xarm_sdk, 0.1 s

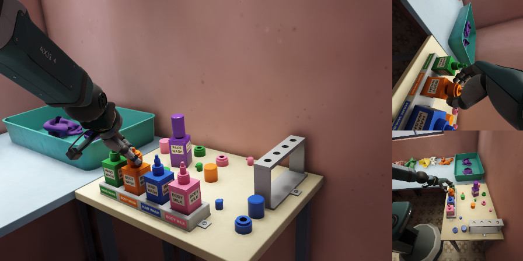R 506 232 918, 50 -23 -83, 42 91 0, 39, tips 15 20 124, 24 74 126, 6 74 126. Base. Camera 7 -395 1269, 71 61 -35, 63 -78 -7
arm.set_servo_cartesian([506.2, 232.3, 918.4, -179.9, 33.4, 155.4])
arm.set_gripper_position(346)
arm.move_thumb(14.6, 19.7, 124.2)
arm.move_index(24.1, 73.8, 125.8)
arm.move_middle(6.2, 73.7, 125.6)
base.move(0.0, 0.0, 0.0)

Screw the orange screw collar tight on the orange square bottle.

arm.set_servo_cartesian([505.8, 231.5, 918.2, -179.8, 32.9, 155.0])
arm.set_gripper_position(281)
arm.move_thumb(14.7, 24.7, 124.2)
arm.move_index(24.1, 67.8, 124.8)
arm.move_middle(6.2, 67.7, 124.6)
base.move(0.1, 0.0, 0.0)
